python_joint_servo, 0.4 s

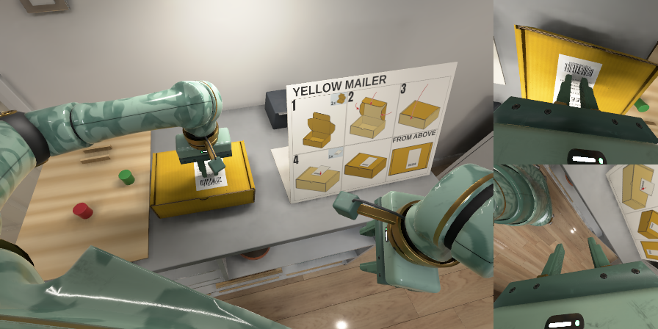R joints 100 38 -103 144 104 -99 40, 304 -125 177, 15 3 -99, 98 14 16, 46. L joints 56 49 -64 117 104 -119 -47, 404 222 91, 0 1 -100, -53 85 1, 17. Torso joints 342. Base. Head 20 54. Camera 133 25 568, 55 20 -81, 34 -94 0
right.servo_j([1.745, 0.667, -1.799, 2.521, 1.811, -1.728, 0.697])
right.gripper.move(0.046)
left.servo_j([0.980, 0.850, -1.121, 2.046, 1.814, -2.069, -0.818])
left.gripper.move(0.017)
torso.move(0.342)
base.move(0.000, 0.000, 0.000)
head.move(0.351, 0.949)

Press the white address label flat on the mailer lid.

right.servo_j([1.746, 0.666, -1.799, 2.521, 1.810, -1.729, 0.698])
left.servo_j([1.086, 0.965, -1.119, 2.174, 1.987, -2.124, -0.744])
left.gripper.move(0.040)
head.move(0.349, 0.948)
